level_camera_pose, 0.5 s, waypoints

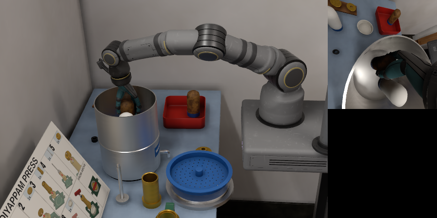R -183 844 1358, -42 88 -24, 77 48 43, 51, tips 14 35 104, 19 99 100, 3 98 104. Base. Camera 1780, -3 53 85, 100 5 0
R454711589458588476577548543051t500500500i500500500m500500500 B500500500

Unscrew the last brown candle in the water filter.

R456711587476587457544549575036t499519491i500493503m501486503
